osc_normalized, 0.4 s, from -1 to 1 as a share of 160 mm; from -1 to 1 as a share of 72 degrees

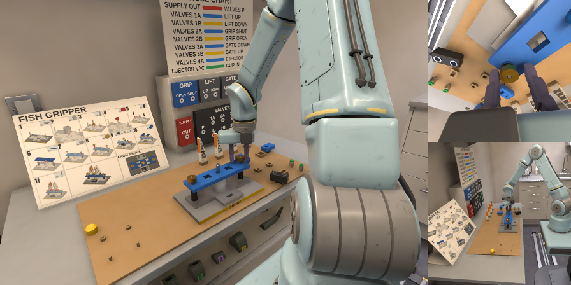R 433 -183 106, 0 0 -100, 57 82 0, 33. Base. Camera -29 252 410, 76 -53 -37, -59 -80 -6

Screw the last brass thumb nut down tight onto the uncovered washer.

[-0.014, 0.016, -0.001, -0.001, 0.002, -0.238, 0.54, 0.000, 0.000, 0.000]
